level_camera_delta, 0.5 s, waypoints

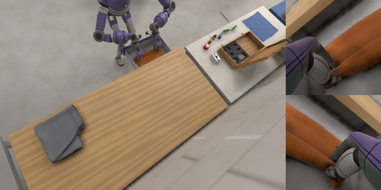R 102 1156 786, 3 100 -3, 56 -4 -83, 10, tips 17 34 125, 22 59 126, 4 58 125, -13 53 122. L 272 1155 900, 2 100 -3, -56 4 83, 10, tips 16 -32 125, 18 -56 126, 4 -56 125, -13 -52 122. Base. Camera 1868, 11 94 31, 99 -12 0

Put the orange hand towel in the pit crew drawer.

R499499499500500500557t498476500i498532498m501533500r501537498 L500499501500500500558t499522499i503464497m500464499r501464498 B500500500
